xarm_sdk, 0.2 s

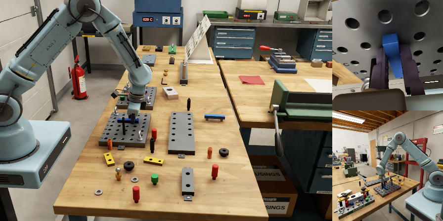R 440 237 24, -16 0 -99, 0 -100 0, 15. Base. Camera 617 -812 600, -4 89 -45, 100 5 2
arm.set_servo_cartesian([440.0, 236.8, 24.2, -179.8, 9.4, -0.1])
arm.set_gripper_position(182)
base.move(0.0, 0.0, 0.0)

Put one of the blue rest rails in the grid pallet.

arm.set_servo_cartesian([440.0, 236.9, 23.3, -180.1, 9.0, -0.1])
arm.set_gripper_position(302)
base.move(0.0, -0.1, 0.0)
